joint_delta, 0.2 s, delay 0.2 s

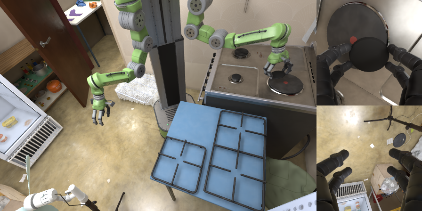R joints 48 -12 44 90 43 -124 17, 387 -536 888, 25 -27 -93, 89 -32 33, 69, tips 18 -43 147, 18 42 147, -18 42 147, -18 -42 147. L joints 43 -13 77 50 40 -118 76, 445 540 927, 22 21 -95, -15 -96 -24, 62, tips 18 39 146, 18 -39 147, -18 -40 146, -18 39 146. Torso joints 696. Base. Camera 1053 -204 1659, -64 2 -76, 22 96 -16

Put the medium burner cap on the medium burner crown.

R500499501500499500500501t500499499i500500500m500500500r500500500 L613630442403508479419486t500492499i500514498m500514498r500486498 B500500500
